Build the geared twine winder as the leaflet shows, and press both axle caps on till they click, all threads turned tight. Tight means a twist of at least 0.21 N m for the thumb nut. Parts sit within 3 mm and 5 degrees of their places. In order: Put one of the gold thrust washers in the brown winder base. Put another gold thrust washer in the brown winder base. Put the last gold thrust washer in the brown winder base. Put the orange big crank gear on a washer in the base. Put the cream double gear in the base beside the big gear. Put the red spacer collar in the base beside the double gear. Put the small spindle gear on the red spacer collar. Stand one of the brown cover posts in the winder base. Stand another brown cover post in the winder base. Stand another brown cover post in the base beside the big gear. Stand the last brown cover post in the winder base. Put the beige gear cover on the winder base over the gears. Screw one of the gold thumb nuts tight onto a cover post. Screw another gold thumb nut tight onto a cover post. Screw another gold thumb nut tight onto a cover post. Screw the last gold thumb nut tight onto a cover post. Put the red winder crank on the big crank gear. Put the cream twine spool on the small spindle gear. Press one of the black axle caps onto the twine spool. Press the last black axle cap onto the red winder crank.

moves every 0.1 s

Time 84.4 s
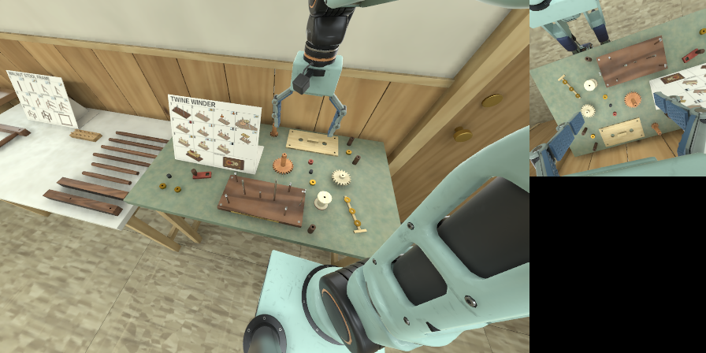C555 R525585350500600500404500527138e535499264

hold
R503499501
R509498504500500500460
R520503507500500500460
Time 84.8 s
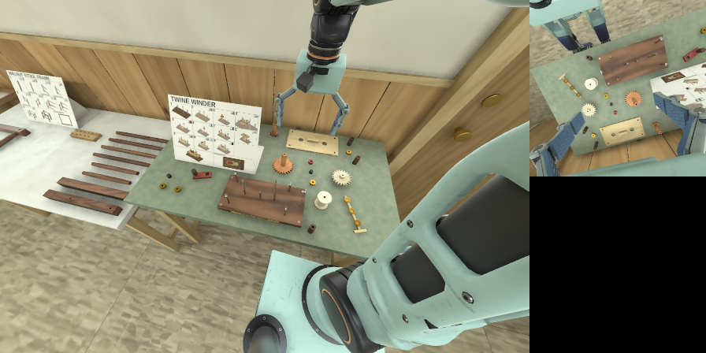C555 R528585351500600500404500527134e535499264

R532513510500500500460
R539521509500499500460
R542526507500499500460
R543530502500500500460
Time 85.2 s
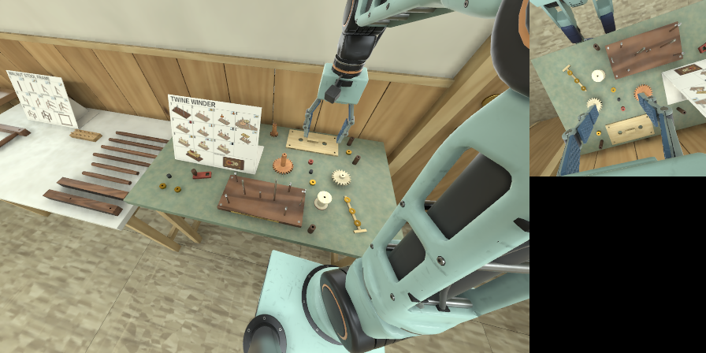C555 R545595354499600500403499526080e536500270

R541532499500500500460
R539533496501499499500
R537534493501499499500
R536535490
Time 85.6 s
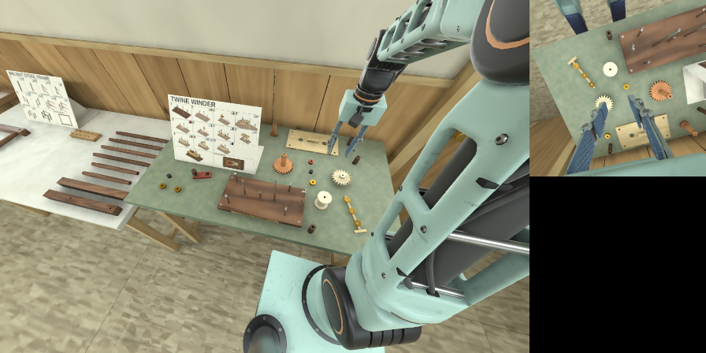C555 R562610352499600500403499525047e539502276

R534537488
R532539487
R530540485500499499500
R527541484
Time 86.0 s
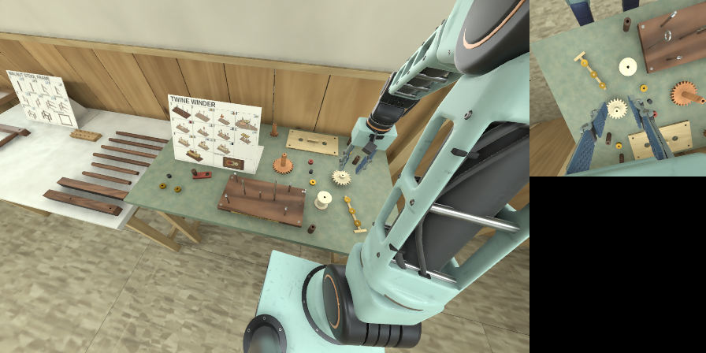C555 R576627346500600500403500524047e543504283

R525542483501499500500
R521544484
R518546484500499499500
R513543487
